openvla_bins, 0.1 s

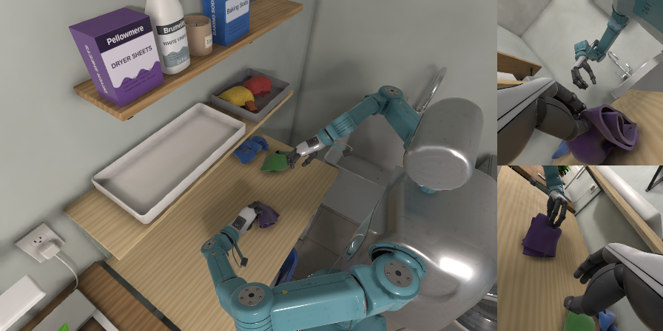R 193 -4 1044, -20 61 77, -95 6 -30, 35, tips 15 22 124, 21 72 126, 4 72 126. L 30 176 974, 40 -1 91, -40 90 19, 2, tips 15 -40 123, 23 -56 125, 4 -58 126. Base. Camera 1787, 3 -66 -75

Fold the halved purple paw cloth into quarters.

128 128 128 128 128 128 92 128 128 128 128 128 128 128 128 128 125 133 127 128 128 128 0 128 128 128 128 128 128 128 128 128 128 128 128
